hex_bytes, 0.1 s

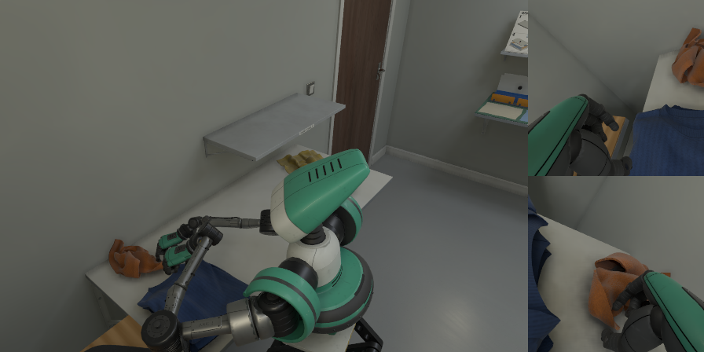R -449 1149 1175, -27 96 -8, -93 -28 -25, 17, tips 15 24 124, 15 68 125, 6 44 74, -10 40 66, -21 39 60. L -320 949 914, -17 99 -1, 99 17 4, 25, tips 14 -19 124, 15 -74 125, 6 -43 74, -10 -40 66, -21 -39 59. Base. Camera 1170, -1 53 85, 100 2 0

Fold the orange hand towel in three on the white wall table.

801805809800800800DFC8008008008057E8804800800800800800800800800800800800800800800800BE5800800800800800800800800800800800800800800800800800800
